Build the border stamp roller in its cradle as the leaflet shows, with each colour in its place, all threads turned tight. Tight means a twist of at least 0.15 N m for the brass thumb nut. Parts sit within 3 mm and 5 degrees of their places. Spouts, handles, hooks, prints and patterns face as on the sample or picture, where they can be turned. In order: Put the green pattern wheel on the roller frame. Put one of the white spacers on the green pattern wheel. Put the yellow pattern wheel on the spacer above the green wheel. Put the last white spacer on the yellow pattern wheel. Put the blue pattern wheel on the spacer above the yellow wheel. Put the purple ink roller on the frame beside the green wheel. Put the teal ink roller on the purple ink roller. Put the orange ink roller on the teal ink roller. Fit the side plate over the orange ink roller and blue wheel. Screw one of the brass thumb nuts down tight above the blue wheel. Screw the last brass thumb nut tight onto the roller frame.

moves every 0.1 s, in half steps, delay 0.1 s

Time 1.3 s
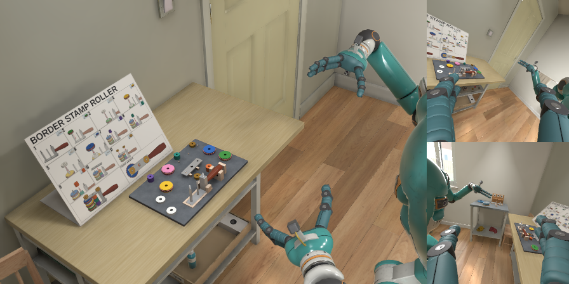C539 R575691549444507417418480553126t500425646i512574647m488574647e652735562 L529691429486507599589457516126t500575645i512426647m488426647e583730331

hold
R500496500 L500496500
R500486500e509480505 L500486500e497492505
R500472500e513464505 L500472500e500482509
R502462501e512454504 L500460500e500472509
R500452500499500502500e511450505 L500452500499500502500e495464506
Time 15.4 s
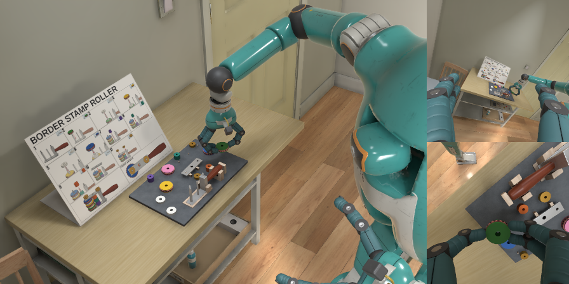C539 R493737535500600499405500470032t500474629i512523631m488523631e553659575 L529652373431507572563457565126t500575645i512426647m488426647e629694330

R476490454500534500500
R476490454500534500500
R478490455500534500500
R478490455498534499500
R477490457498534499500
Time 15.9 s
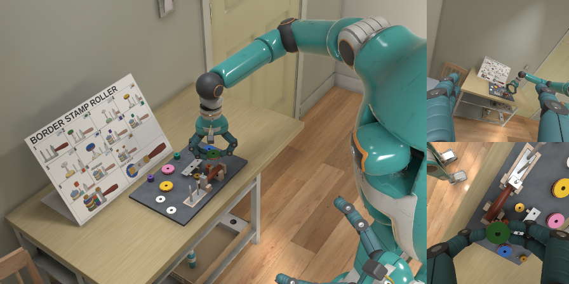C539 R487734523500600500400500502032t500474629i512523631m488523631e545666569 L529652373431507572563457565126t500575645i512426647m488426647e629694330

R478490455500534500500
R478490455500534500500
R477490457500534500500
R480490456500534500500
R480490456500532500500
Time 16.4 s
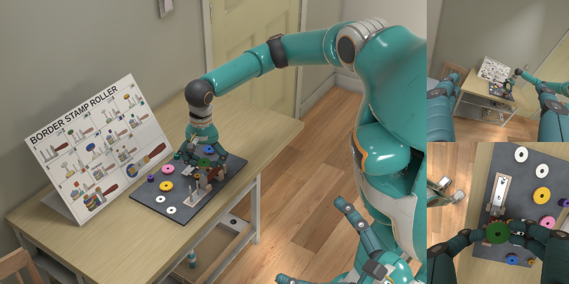C539 R481731510500600500406500535032t500474629i512523631m488523631e536673561 L529652373431507572563457565126t500575645i512426647m488426647e629694330

R479492458500532500500
R480496463500528500500
R486506475500518500500
R494516486500508500500
R498512495
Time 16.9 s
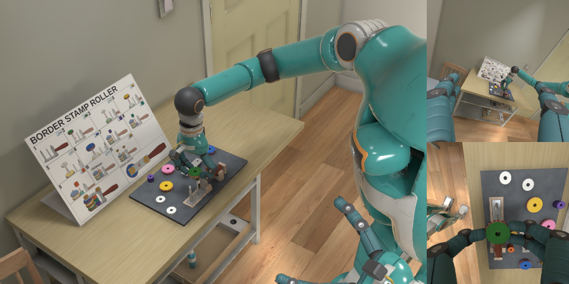C539 R475730500500600500418500558032t500474629i512523631m488523631e528678552 L529652373431507572563457565126t500575645i512426647m488426647e629694330

hold
R500500500
hold
hold
R492500489
R486502479
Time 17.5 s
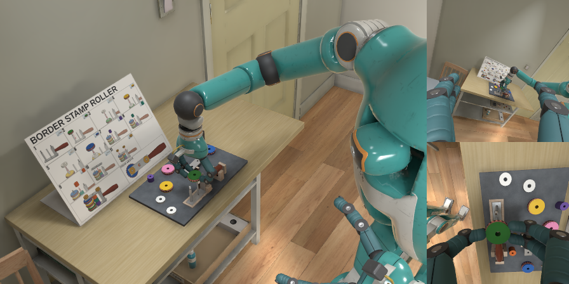C539 R475731499500600500419500559032t500474629i512523631m488523631e528679551 L529652373431507572563457565126t500575645i512426647m488426647e629694330

R483502476
R485502477
R491504487
R497506496
R500506500
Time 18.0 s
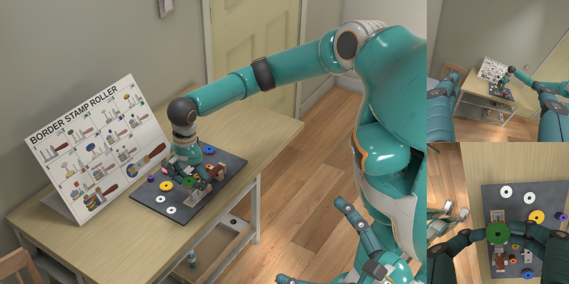C539 R471732494500600500419500559032t500474629i512523631m488523631e524681546 L529652373431507572563457565126t500575645i512426647m488426647e629694330

R500508500
R500512500
R502516501
R500516500
R500516500
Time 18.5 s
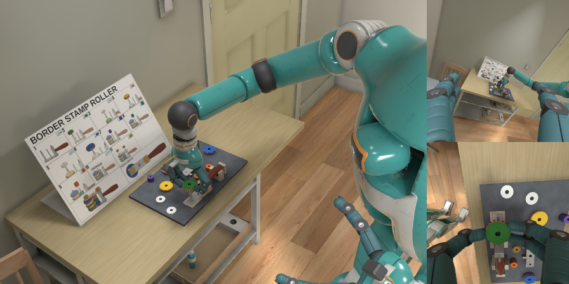C539 R472736494500600500419500559032t500474629i512523631m488523631e525682545 L529652373431507572563457565126t500575645i512426647m488426647e629694330

R500510500
hold
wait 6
R502504501
R504504502
hold
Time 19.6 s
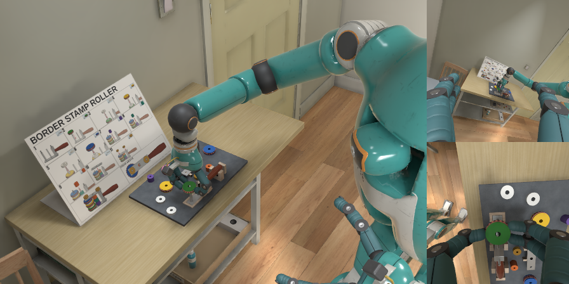C539 R471737494500600500419500559032t500474629i512523631m488523630e525682545 L529653373431507572563457565126t500575645i512426647m488426647e629694330

hold
hold
hold
hold
R500514500
R500530500
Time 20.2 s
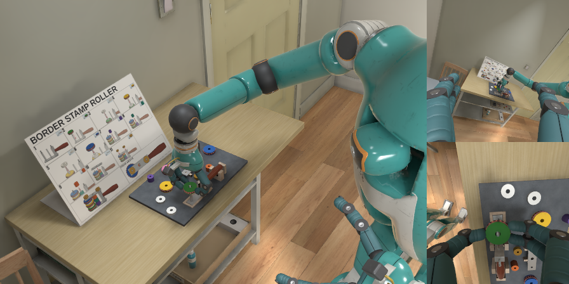C539 R472737494500600500419500559032t500474629i512523631m488523630e526683545 L529652373431507572563457565126t500575645i512426647m488426647e629694330

R500542500
R500544500
R500536500
R500522500
R500510500
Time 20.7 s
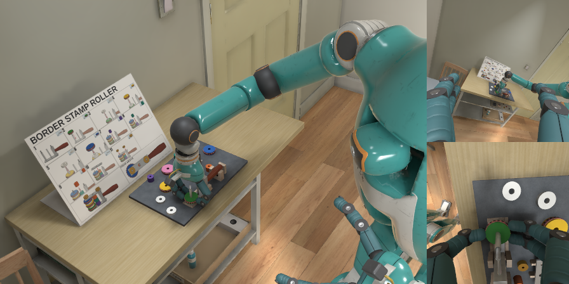C539 R472747494500600500419500559032t500474629i512523631m488523630e527686543 L529652373431507572563457565126t500575645i512426647m488426647e629694330

hold
R500502500
hold
hold
R500504500
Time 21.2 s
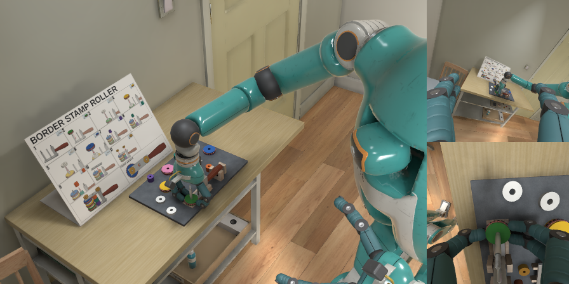C539 R472749494500600500419500559032t500474629i512523630m488523630e528687543 L529652373431507572563457565126t500575645i512426647m488426647e629694330

hold
R500506500
hold
R500504500
hold
Rt500504499i500496499m500497499
Rt500501500i500499500m500499500
Rt500499500i500501500m500501500
Rt500498500i500502500m500502500
Rt500497500i500503500m500503500
Rt500495501i500505500m500505500
Rt500495501i500506500m500507500
Rt500498500m500505500
hold
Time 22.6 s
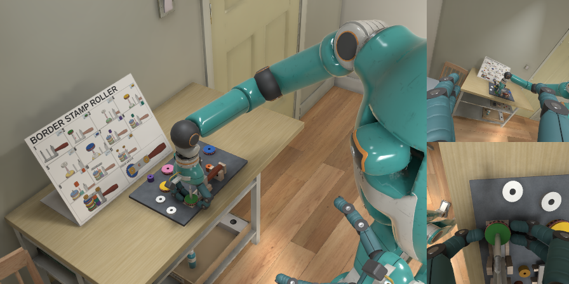C539 R472749494500600500419500559041t500470629i512528630m488527630e528687543 L529652373431507572563457565126t500575645i512426647m488426647e629694330

Rt500497502i500500501m500500501
R500498500t500503499i500497499m500497499
R498486499t500501500i500500501m500500501
R496474498500498500500i500501500m500501500
R488472494500488500500t500499500
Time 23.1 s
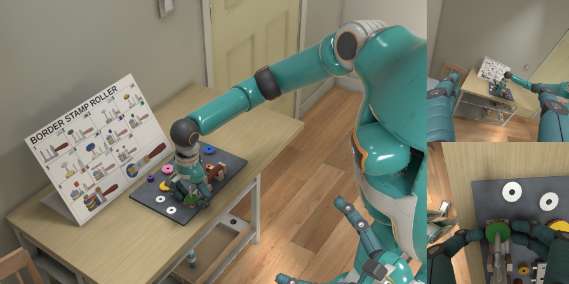C539 R472747494500600500419500559042t500470629i512529630m488529630e527686543 L529652373431507572563457565126t500575645i512426647m488426647e629694330

R479478487500476500500i500501500m500501500
R473484482500468500500
R471488481500466500500
R471490478500464500500
R471488478499464502500
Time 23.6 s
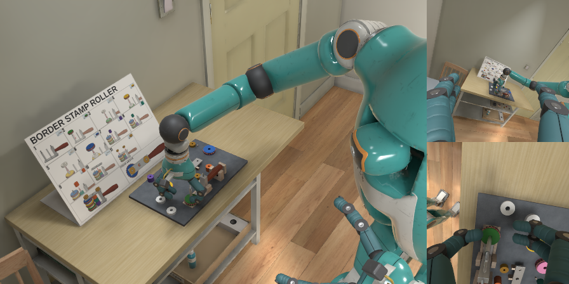C539 R465742490500600500407500536044t500469629i512530631m488530630e521683540 L529652373431507572563457565126t500575645i512426647m488426647e629694330

R471490481499466502500
R474494485500470500500
R482504487500482500500
R488514492500492500500
R496512498
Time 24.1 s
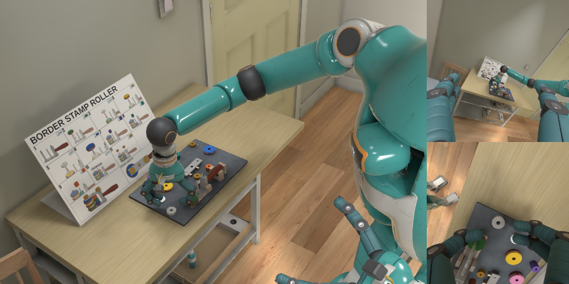C539 R459741485500600499401500511044t500469629i512530631m488530630e515680534 L529652373431507572563457565126t500575645i512426647m488426647e629694330

hold
R500500500
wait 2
R500514500t500506500i500495500m500495500
R500528500502498501500
R502532501i500495500m500495500
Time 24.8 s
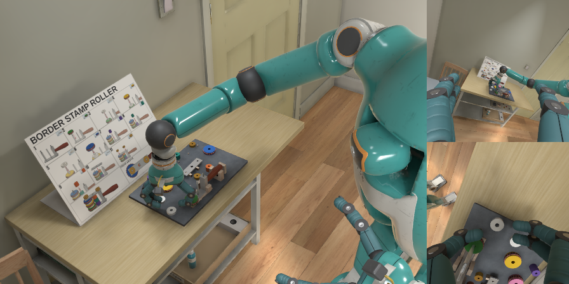C539 R458743485500600499401500511043t500469629i512530631m488530630e515681533 L529652373431507572563457565126t500575645i512426647m488426647e629694330

R502528501t500503500i500495500m500495500
R500516500t500502500
Rt500502500
R500500500t500499500
Rt500505497i500494498m500494498
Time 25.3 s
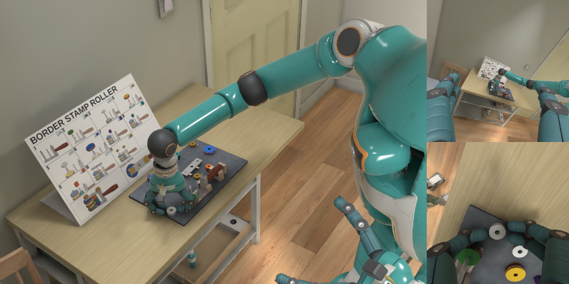C539 R458749485500600500400500510030t500476629i512523631m488522630e516683532 L529652373431507572563457565126t500575645i512426647m488426647e629694330

Rt500504500i500495500m500495500
Ri500495500
Rt500503501i500496501m500496501
Rt500503501i500496501m500496501
Rt500503500i500495500m500495500
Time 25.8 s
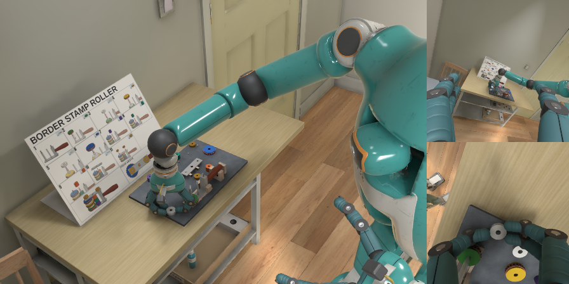C539 R458749485500600500400500510020t500480629i512517630m488517630e516683532 L529652373431507572563457565126t500575645i512426647m488426647e629694330

Rt500499500i500499500m500499500
Rt500502498i500498498m500498498
Rt500503498m500498498
R500500500t500504498i500497498m500497498
R500490500t500504499i500497499
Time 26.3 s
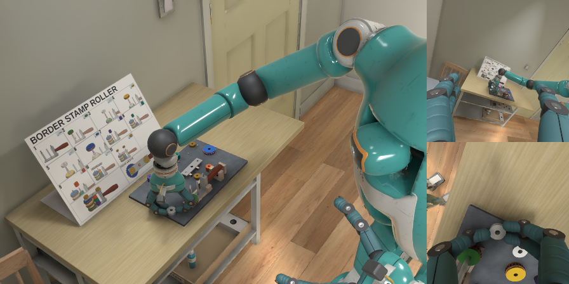C539 R458749485500600500400500510018t500480629i512515630m488516631e516683532 L529653373431507572563457565126t500575645i512426647m488426647e629694330

R500476500
R503454504499502502500
R510438507499504502500m500496499
R518446513500516500500
R526462520501528498500
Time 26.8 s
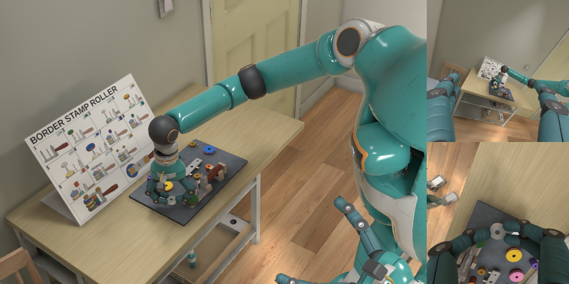C539 R460738486499600500401499513018t500481629i512515631m488516631e516680536 L529652373431507572563457565126t500575645i512426647m488426647e629694330

R530472524499534497500
R531476527498536499500
R532478525500534500500
R532478525501534498500e520492531
R532484525498532499500
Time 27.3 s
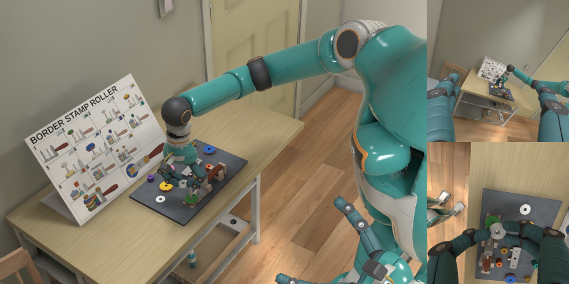C539 R468730493499600500410499544018t500481629i512515631m488516631e522679544 L529652373431507572563457565126t500575645i512426647m488426647e629694330

R529492523500528500500
R521510515501516498500
R510524507
R504520502
R500506500500500500500
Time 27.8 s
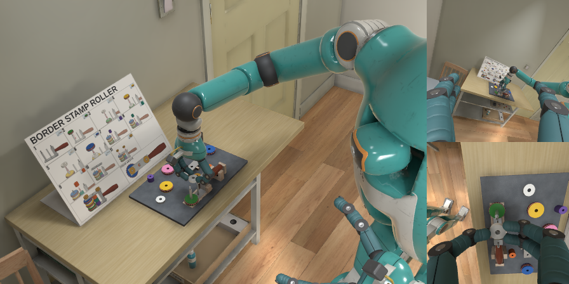C539 R474732498500600500419500558018t500481629i512515631m488516631e527679550 L529653373431507572563457565126t500575645i512426647m488426647e629694330

hold
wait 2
R495500493
R489500486501500498500
R488500483502500496500
R489500486
